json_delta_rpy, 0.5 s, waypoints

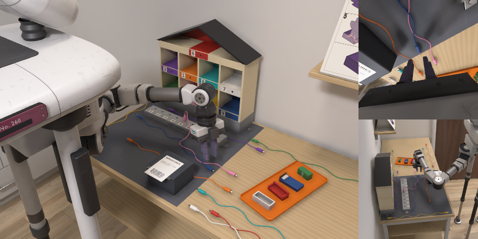R 628 -153 72, -6 -18 -98, 95 -31 0, 26. Base. Camera -218 -740 865, 64 55 -53, 64 -77 -2

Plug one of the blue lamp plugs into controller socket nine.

{"arm": {"position": {"x": -4.0, "y": -13.3, "z": -3.1}, "rotation": {"roll": -2.5, "pitch": 1.1, "yaw": 5.4}}, "base": {"forward": -0.6, "left": -0.1, "turn_left": 0.0}}
